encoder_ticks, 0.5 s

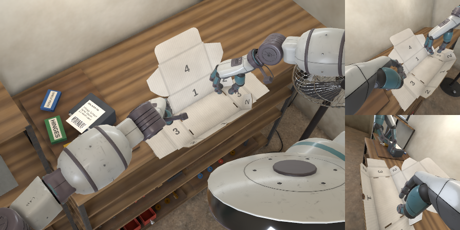R joints 47 93 -58 113 98 -32 -25, 513 -485 961, 0 0 -100, 81 59 0, 19, tips 22 38 153, 30 78 155, 6 78 154. L joints 82 23 -86 116 48 -66 72, 516 -200 1002, -22 -22 -95, -86 50 8, 0, tips 44 -96 117, 40 -136 149, 7 -50 80. Torso joints 539. Base. Camera 26 310 2158, 37 -40 -84, -68 -74 5
2586,3112,1390,3339,3168,1685,1768,19,22,38,153,30,78,155,6,78,154,2986,2311,1074,3370,2596,1293,2862,0,44,-96,117,40,-136,149,7,-50,80,539,0,0,2048

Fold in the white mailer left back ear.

2586,3112,1390,3339,3168,1685,1769,20,22,38,153,30,78,155,6,78,154,2986,2311,1074,3370,2596,1293,2862,81,28,-2,156,31,-128,154,6,-107,152,539,0,0,2048
